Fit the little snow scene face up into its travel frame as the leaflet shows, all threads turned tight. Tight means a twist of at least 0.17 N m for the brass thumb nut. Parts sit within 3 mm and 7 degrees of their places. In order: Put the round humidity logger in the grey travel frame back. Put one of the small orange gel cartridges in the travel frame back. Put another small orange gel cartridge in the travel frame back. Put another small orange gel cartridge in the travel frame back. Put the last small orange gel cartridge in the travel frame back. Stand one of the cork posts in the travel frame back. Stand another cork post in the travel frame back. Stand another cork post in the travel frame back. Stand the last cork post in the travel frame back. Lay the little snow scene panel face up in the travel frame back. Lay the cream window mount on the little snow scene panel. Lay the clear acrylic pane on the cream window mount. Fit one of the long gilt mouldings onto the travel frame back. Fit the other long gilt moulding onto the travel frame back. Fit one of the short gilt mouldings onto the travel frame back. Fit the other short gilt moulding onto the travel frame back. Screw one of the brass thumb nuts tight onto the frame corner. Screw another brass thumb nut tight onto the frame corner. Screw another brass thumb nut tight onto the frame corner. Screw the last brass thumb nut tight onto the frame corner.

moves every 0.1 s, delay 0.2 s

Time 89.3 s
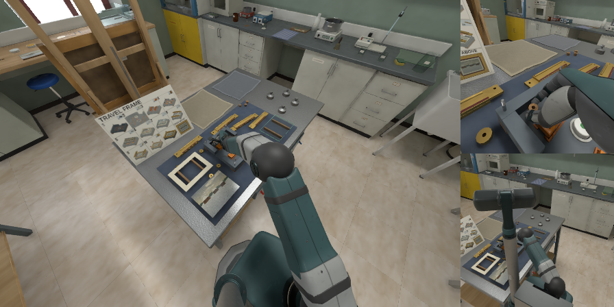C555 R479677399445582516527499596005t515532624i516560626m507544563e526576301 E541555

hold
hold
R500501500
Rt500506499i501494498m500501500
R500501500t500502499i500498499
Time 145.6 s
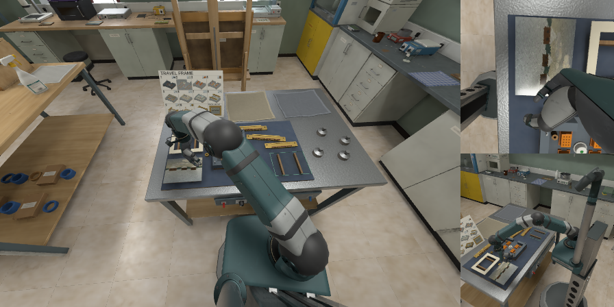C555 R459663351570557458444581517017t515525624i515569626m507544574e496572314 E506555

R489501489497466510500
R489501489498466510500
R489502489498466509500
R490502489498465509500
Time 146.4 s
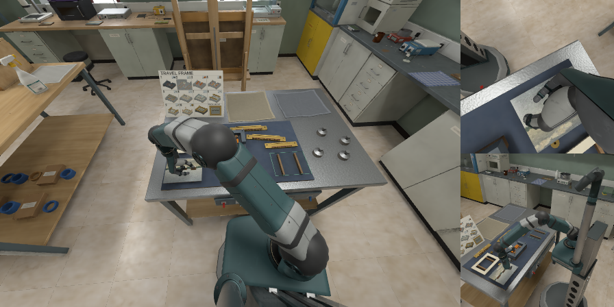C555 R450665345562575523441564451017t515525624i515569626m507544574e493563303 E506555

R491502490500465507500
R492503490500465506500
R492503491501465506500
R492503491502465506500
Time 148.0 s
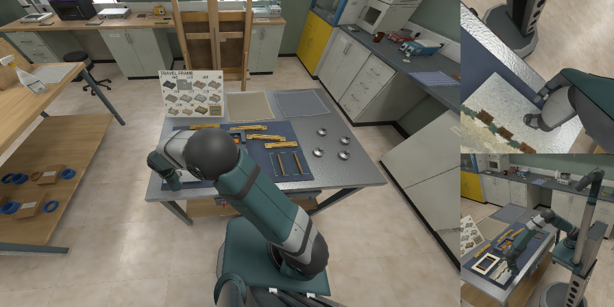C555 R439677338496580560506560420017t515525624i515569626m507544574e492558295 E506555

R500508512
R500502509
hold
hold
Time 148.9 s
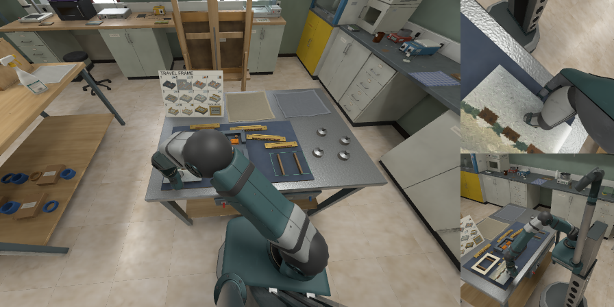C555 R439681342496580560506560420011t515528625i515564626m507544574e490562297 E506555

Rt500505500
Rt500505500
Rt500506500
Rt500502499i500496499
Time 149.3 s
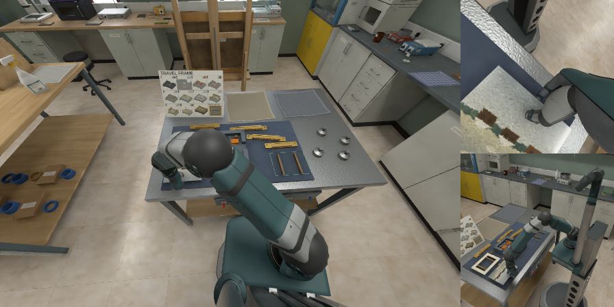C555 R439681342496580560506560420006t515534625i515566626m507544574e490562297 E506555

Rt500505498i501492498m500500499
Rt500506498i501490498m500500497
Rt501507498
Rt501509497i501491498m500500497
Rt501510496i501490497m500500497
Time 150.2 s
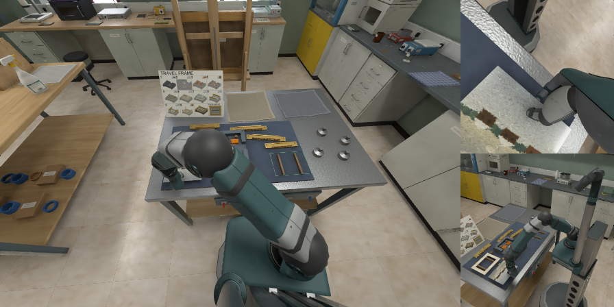C555 R439681342496580560506560420001t515537624i516562625m507544569e491561297 E506555

R500480504m500500497
R500475506
R499472510m500500497
R499471514
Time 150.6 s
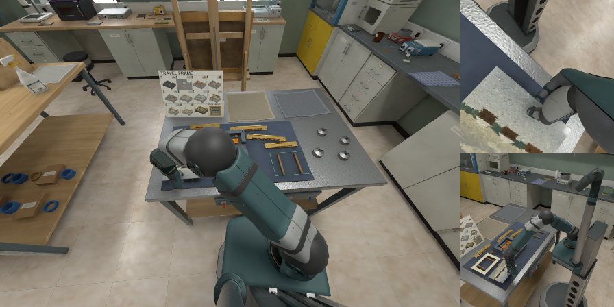C555 R439673343496580560506560420000t516540623i516559624m507544565e493558296 E506555

R499472518500500500500m500501498
R499476520
R498480520
R499479519t501505498
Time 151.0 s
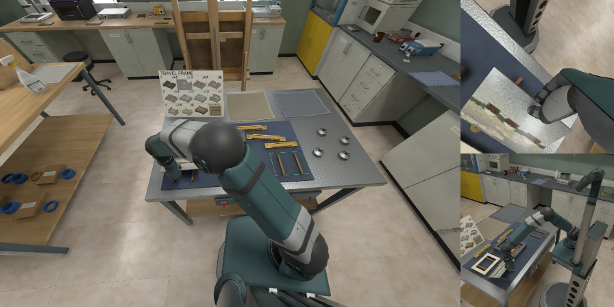C555 R439663349495580560506560420000t516542623i517557624m507545563e497556297 E506555

R499469513
R499457507
R500452503
R501457502500501500500
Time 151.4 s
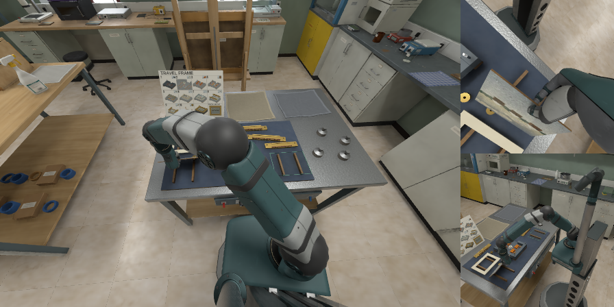C555 R438651356495580560506560420000t516542623i517557624m507545563e500553297 E506555

R500474502t501506498
Ri500496499
hold
hold
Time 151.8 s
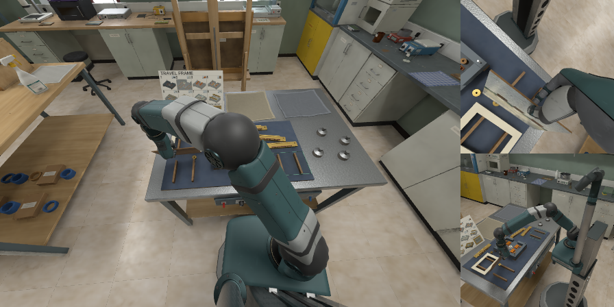C555 R438637357496580560505560420000t516541623i516557624m507545563e502550296 E506555

R516499509500512500500
R531499519500523500500i501495498
R537499524500528500500
R537499524500529500500
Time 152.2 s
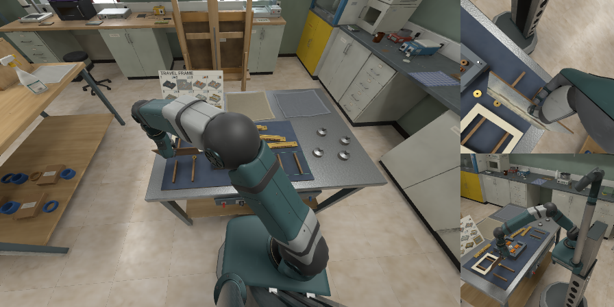C555 R445637361506580560492560421000t516542623i516558624m507545563e505550298 E506555

R536499523500529500500
R536498523500529500500
R537498524500529500500
R537499524500529500500
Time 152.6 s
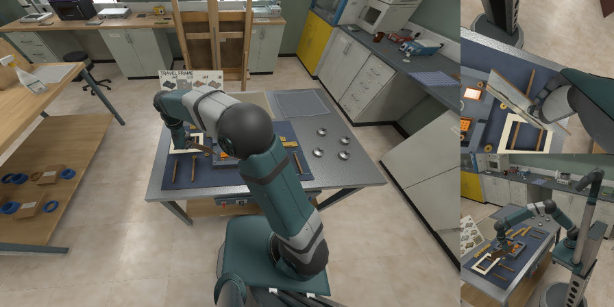C555 R460636369528580553463560429000t516542623i516558624m507545563e510549302 E506555

R537499524500529500500
R537499524500529500500
R537499525500529500500
R537498525500529500500
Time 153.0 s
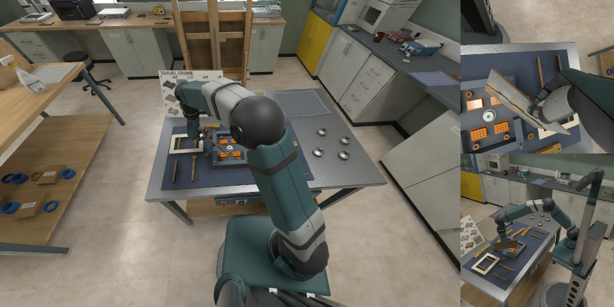C555 R476636379548580537437560451000t516542623i516558624m507545563e516550308 E506555

R537498525500530500500
R536501523500528500500
R528511518500522500500
R519520512500514500500
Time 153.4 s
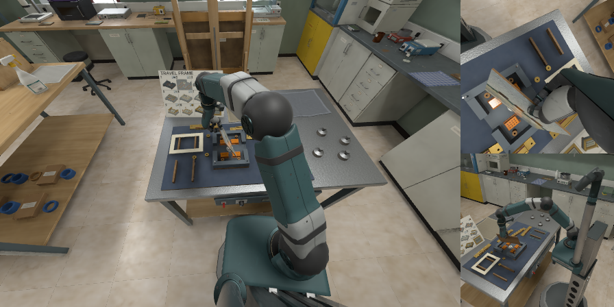C555 R495636390560580510421560487000t516542623i516558624m507545563e522553315 E506555

R509516506501507500500
hold
hold
hold
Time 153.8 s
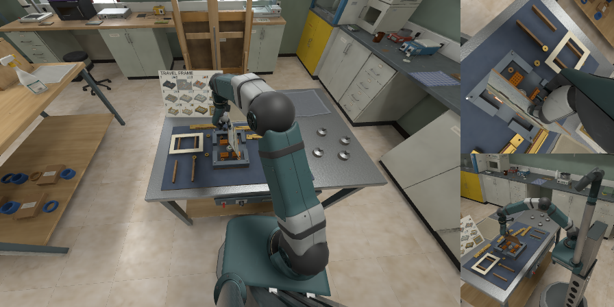C555 R500642393560580501420560498000t516542623i516558624m507545563e524555318 E506555

hold
hold
R502500496500499500500
R503500493500498500500
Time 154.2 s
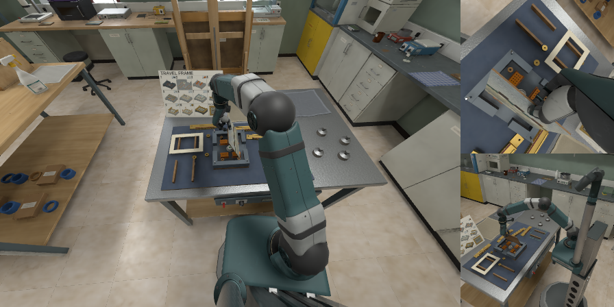C555 R500642393560580502420560498000t516542623i516558624m507545563e524555318 E506555

R502500494500498500500
hold
hold
hold
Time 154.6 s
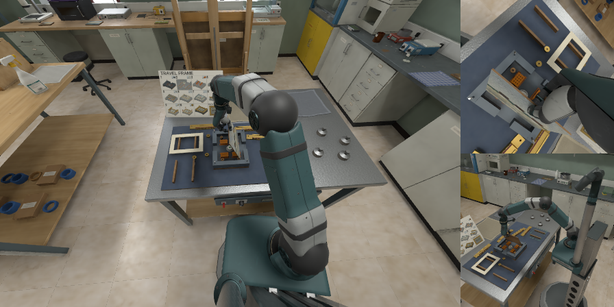C555 R500642391560580503420560496000t516542623i516558624m507545563e524553316 E506555

R500500501500499500500
R499501503499498500500
R499503502
R500505501500499500500
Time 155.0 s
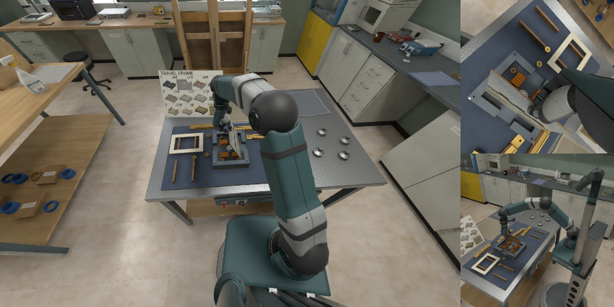C555 R500642391560580504420560495000t516542623i516558624m507545563e524554317 E506555

R500503501
R500501501
R500502501
R500505501
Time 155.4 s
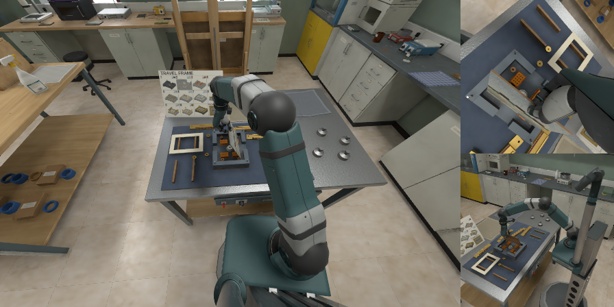C555 R500643392560580504420560494000t516542623i516558624m507545563e524555318 E506555

R500505500
R500503500
hold
hold
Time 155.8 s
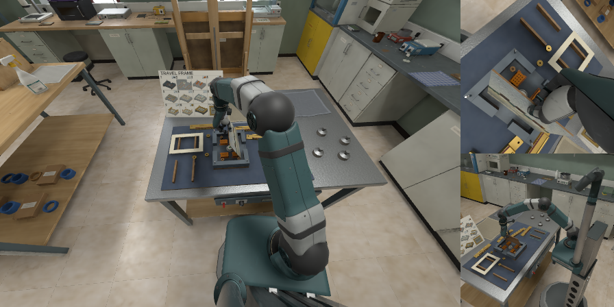C555 R500645392560580504420560494000t516542623i516558624m507545563e523555318 E506555

hold
R500496500
R500492500
R500490499
R501491498
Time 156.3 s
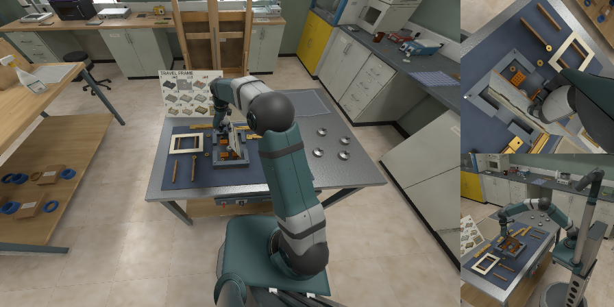C555 R500644392560580504420560494000t516542623i516558624m507545563e523555318 E506555

hold
R500498499
hold
hold
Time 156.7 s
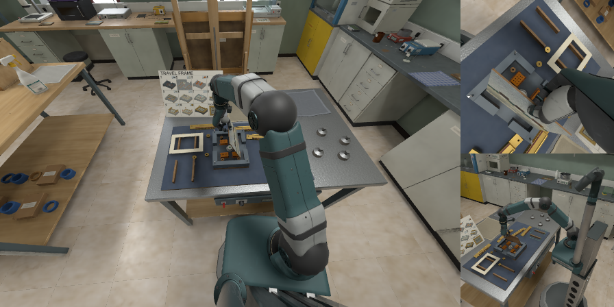C555 R500641392560580504420560494000t516542623i516558624m507545563e524554317 E506555

R501501498
R501503497500501500500
R500504498
R500504499
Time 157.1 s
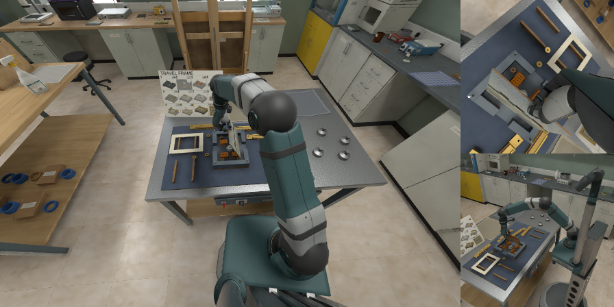C555 R500642391560580504420560494000t516542623i516558624m507545563e524554317 E506555

R500502499
R500501499
R500502499
R500505499
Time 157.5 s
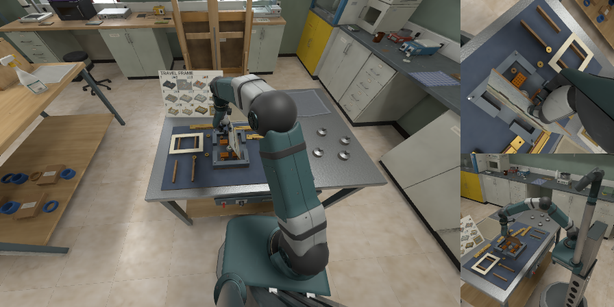C555 R500643390560580504420560495000t516542623i516558624m507545563e524554317 E506555

R500505500
R500503500
Rt502505499
hold
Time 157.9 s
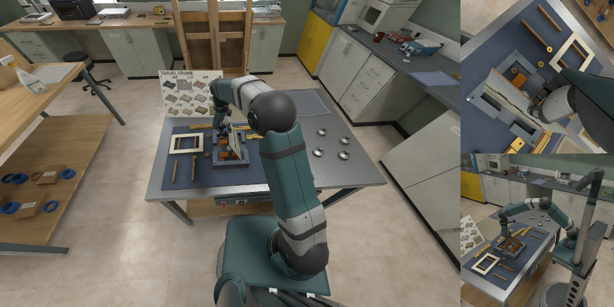C555 R500645390560580504420560495000t516542623i516558624m507545563e524554317 E506555

hold
Rt501505498
Ri500494499
R501496500
R501492500
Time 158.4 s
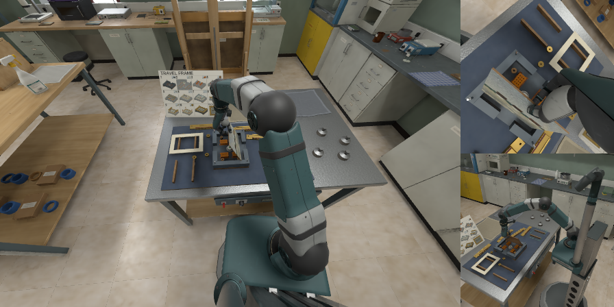C555 R500645390560580504420560495000t517542623i516558624m507545563e524554317 E506555

R500490500t501506498i501494498
R500491501t501507498
Ri501494498
hold
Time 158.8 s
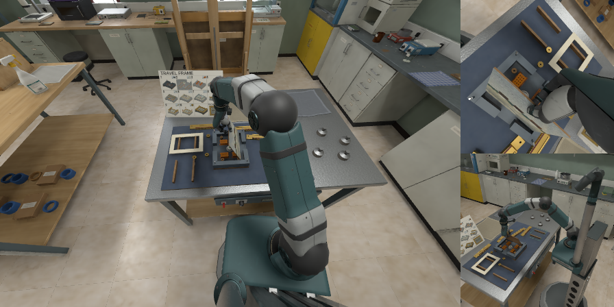C555 R500642390560580504420560495000t517542623i516557624m507545563e524553316 E506555

R500500500
hold
hold
R497500500500497500500
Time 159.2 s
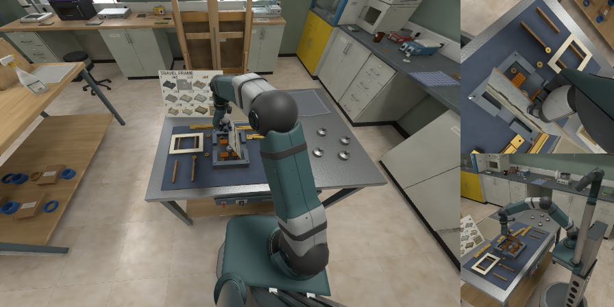C555 R500641391560580504420560495000t517542623i516557624m507545563e524553316 E506555

R495500500500495500500
hold
hold
hold
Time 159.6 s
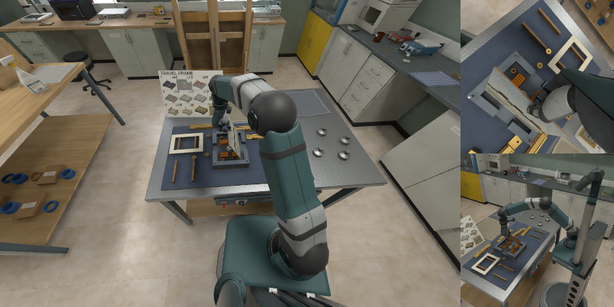C555 R499641391560580506421560491000t517542623i516557624m507545563e523554316 E506555

R501501499
R501503499501501500500
R501504499
R500504499
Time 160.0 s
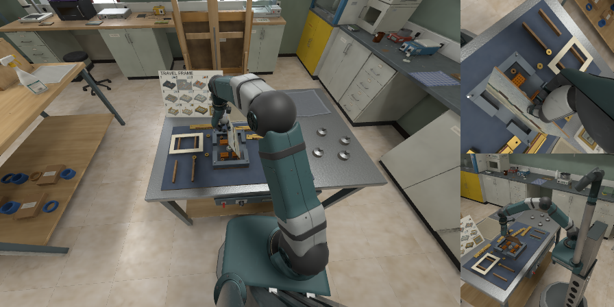C555 R499642390560580506421560492000t517542623i516557624m507545563e523553316 E506555

R500502499
R500501498
R500502498
R500504499
